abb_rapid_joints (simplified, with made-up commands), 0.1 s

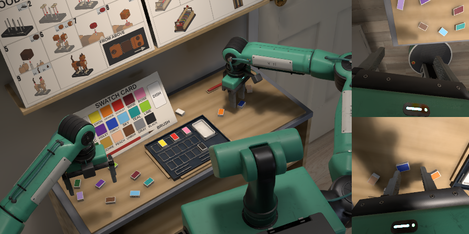R joints 107 33 -108 80 -75 85 10, 680 -209 48, -2 -1 -100, -57 82 0, 44. L joints 107 72 -77 126 113 -110 59, 401 340 167, 0 0 -100, 0 -100 0, 110. Torso joints 440. Base. Camera -605 333 1331, 70 -17 -70, -32 -95 -8
T_ROB_R: MoveAbsJ [106.5,33.0,-107.9,80.4,-74.5,85.1,9.7], v10, fine, tool0;
T_ROB_R: g_MoveTo 43.9;
T_ROB_L: MoveAbsJ [107.0,72.5,-77.1,126.4,112.5,-109.7,58.6], v10, fine, tool0;
T_ROB_L: g_MoveTo 110.0;
Set_torso [439.9];
Set_base [0.0,0.0,0.0];

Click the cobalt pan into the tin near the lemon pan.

T_ROB_R: MoveAbsJ [106.1,34.8,-107.7,80.2,-75.7,84.5,5.1], v150, fine, tool0;
Set_base [0.0,-0.2,0.0];
